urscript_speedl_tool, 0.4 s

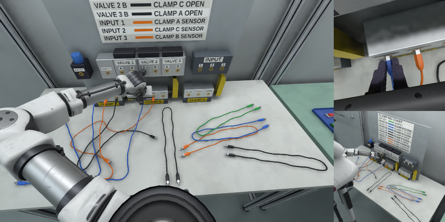R -126 534 570, -4 86 52, 100 0 7, 12. Base. Head -4 48. Camera 604, 0 74 67, 100 0 0

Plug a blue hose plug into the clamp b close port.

speedl(in_tool([-0.001, -0.001, -0.002, 0.00, 0.01, 0.00]), a=5)
rq_move(189)
set_base([-0.001, 0.000, 0.001])
set_head([0.00, 0.00])
